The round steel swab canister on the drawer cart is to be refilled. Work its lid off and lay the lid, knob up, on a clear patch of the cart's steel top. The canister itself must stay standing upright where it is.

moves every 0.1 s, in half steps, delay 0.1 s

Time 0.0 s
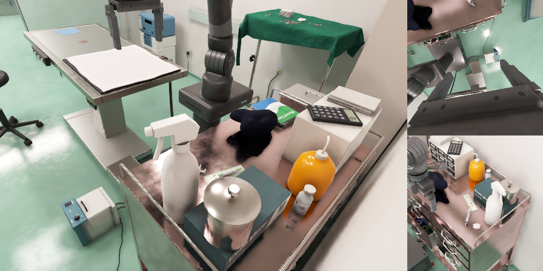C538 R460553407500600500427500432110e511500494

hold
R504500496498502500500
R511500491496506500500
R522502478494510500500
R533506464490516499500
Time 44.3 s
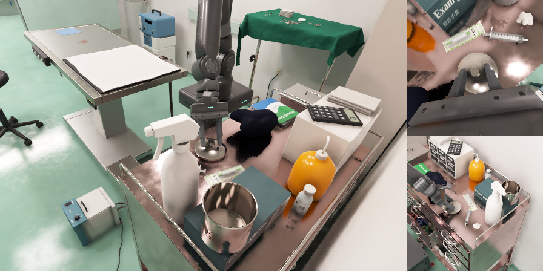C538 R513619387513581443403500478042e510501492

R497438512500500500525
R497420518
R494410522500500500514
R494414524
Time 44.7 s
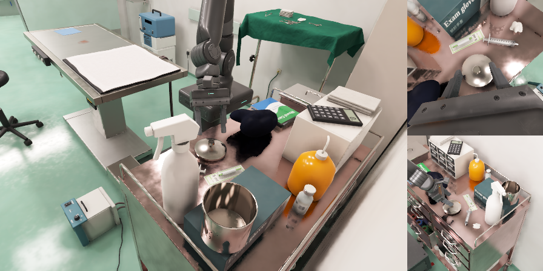C538 R512604390513581442403500478072e521497506

R494428522
R497450514
R497470508
R500486504
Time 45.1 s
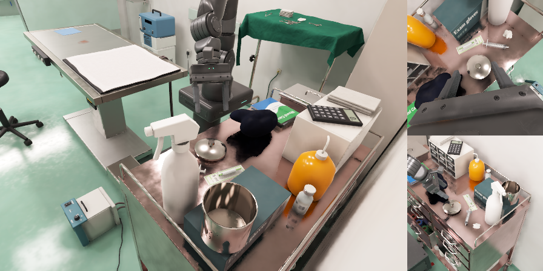C538 R511591393513581442403500478073e526496514

R500496502502500500503
R500500500
R500500500500500500500
hold
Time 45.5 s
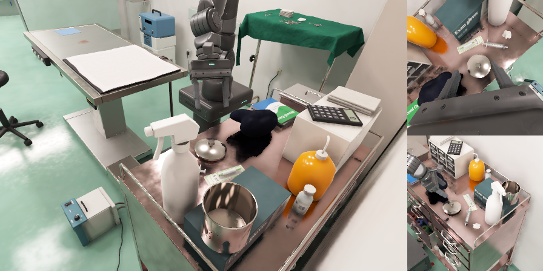C538 R511590394513581443403500478074e526496515

hold
hold
hold
hold
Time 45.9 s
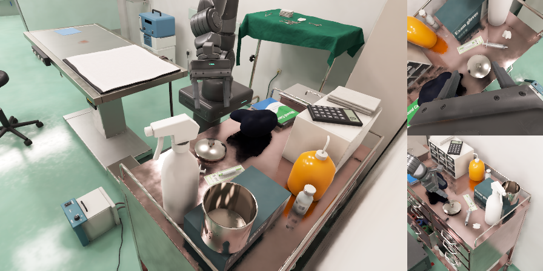C538 R511590394513581443403500478076e526496515

hold
hold
hold
hold
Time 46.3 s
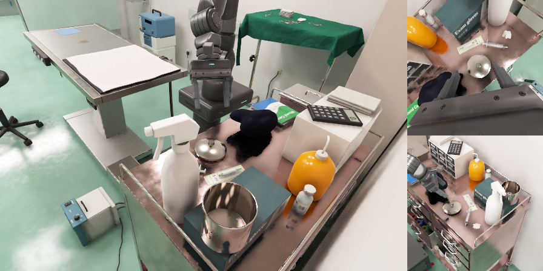C538 R511590394513581443403500478076e526496515

done
